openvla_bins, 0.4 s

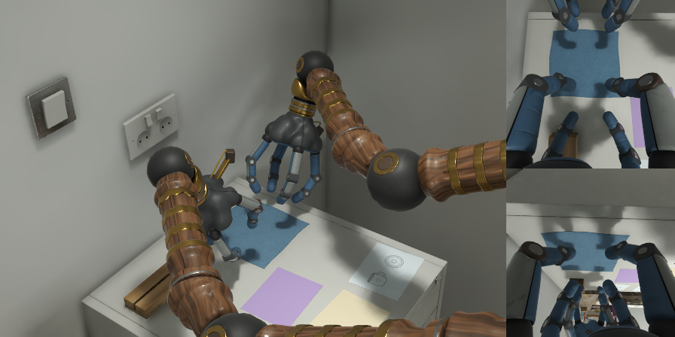R 54 50 1572, -29 94 18, 20 24 -95, 74, tips 0 -47 179, 47 0 179, 0 46 179, -46 0 179. L -48 130 1463, 34 46 82, 91 -37 -18, 74, tips 0 47 179, 46 0 179, 0 -47 179, -47 0 179. Camera 1775, -5 -82 -57

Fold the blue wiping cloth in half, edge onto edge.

129 133 132 128 128 128 96 128 128 128 128 128 128 128 128 128 128 128 128 128 134 132 128 128 128 97 128 128 128 128 128 128 128 128 128 128 128 128
